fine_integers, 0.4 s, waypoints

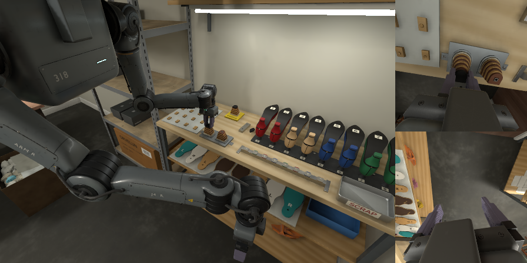R 584 -90 116, 0 0 -100, 0 -100 0, 94. L 285 490 85, 0 0 -100, 96 -28 0, 28. Base. Camera 577 -374 699, -32 75 -59, 93 36 -4
58391,-8975,11575,31412,3,2,9400,28476,48969,8483,25098,18874,-27,2822,0,0,0

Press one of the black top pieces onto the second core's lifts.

58391,-8980,11537,31411,2,2,9400,28464,48951,8115,25110,18870,-21,0,-4,-12,3
